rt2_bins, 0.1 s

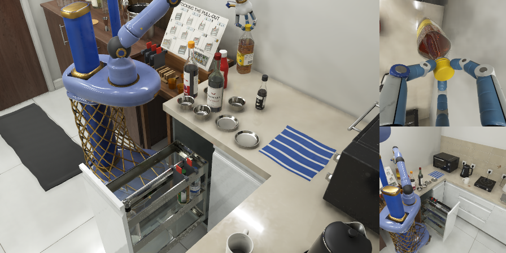R 541 466 762, 22 25 -94, 64 69 33, 30, tips 0 -21 145, 20 11 146, -22 12 146. Base. Camera 980 -1164 1480, -33 69 -65, 90 43 1

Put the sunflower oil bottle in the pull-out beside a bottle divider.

0 130 121 134 128 128 129 228 128 130 127 127 127 126 130 127 126 128 128 128
